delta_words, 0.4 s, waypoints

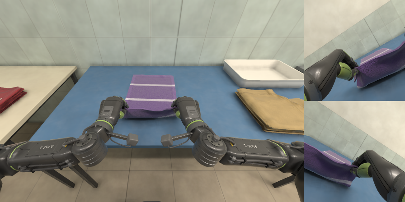R 95 357 355, -16 70 69, 0 -70 71, 0, tips 16 42 125, 21 53 126, 3 50 127, -13 47 122, -28 49 109. L -111 355 355, 15 70 70, 1 71 -71, 0, tips 16 -39 123, 22 -48 125, 4 -45 124, -12 -47 122, -28 -49 109. Base. Head 0 42. Camera 1248, 0 67 74, 100 0 0

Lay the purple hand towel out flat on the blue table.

R right 6 down 52 near 27 tipnear 3t505542475i498475488m502485492r500501500l500500500 L right 5 down 53 near 26 tipnear 3t505466480i496523488m501509494r500501500l501500500 E500499
